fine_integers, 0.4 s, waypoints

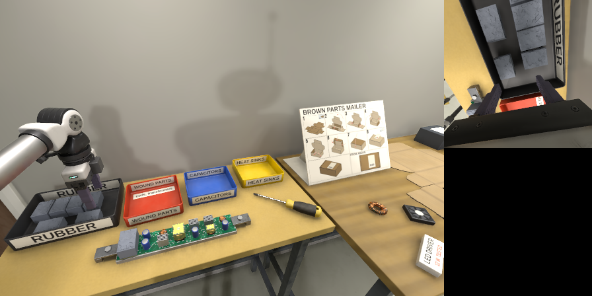R 740 254 938, 1 0 -100, 100 9 1, 73. Base. Camera 258 -19 1338, 84 -18 -51, -21 -98 0
73997,25417,93804,21152,23203,88,7325,0,0,0

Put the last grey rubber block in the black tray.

61231,15727,92701,21414,22922,-25,7325,0,-2,0
